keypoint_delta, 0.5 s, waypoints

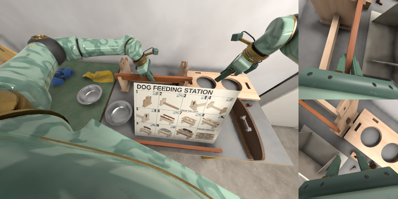R 335 333 341, -18 97 19, 72 0 69, 48. L 20 429 421, 48 87 -6, -9 -1 -100, 16. Base. Camera 573, 0 84 54, 100 0 0

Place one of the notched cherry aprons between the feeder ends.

R500500500500500500500500500 L501511500498501516495501485 B500500500
